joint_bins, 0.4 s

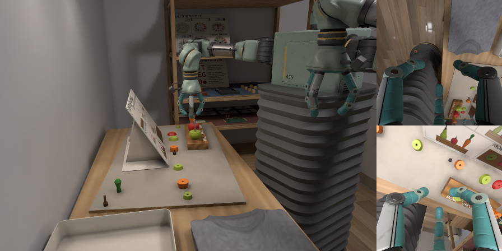R joints 99 66 -103 126 -121 101 -32, 387 -315 1007, 0 0 -100, -49 -87 0, 48, tips 0 -33 146, 27 16 146, -27 16 146. L joints 96 58 -69 131 -121 136 36, 347 261 1141, 0 0 -100, 98 17 0, 66, tips 0 41 146, 36 -21 146, -35 -20 146. Torso joints 428. Base. Camera 947 644 1306, -47 -83 -30, -87 50 -3

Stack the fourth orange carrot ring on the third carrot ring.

120 75 137 89 132 129 149 89 128 127 129 130 129 129 127 128 129 128 128 128 128 128 128 128 118 128 128 128 128 128 128 128 128 128 128 128 128 128
